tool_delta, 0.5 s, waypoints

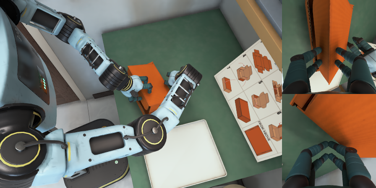R 111 835 456, -14 90 40, -94 -25 23, 0, tips 19 -8 130, 19 5 130, -19 5 131, -19 -8 130. L -25 776 382, 41 89 20, 80 -46 39, 33, tips 19 24 130, 19 -26 130, -19 -26 130, -19 23 130. Base. Camera 901, -4 90 43, 100 4 0

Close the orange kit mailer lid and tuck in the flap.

R500499500499500500500t500501499i500498499m500496498r500503498 L500486517482500500499t500502501i500502500m500503500r500500501 B500500500
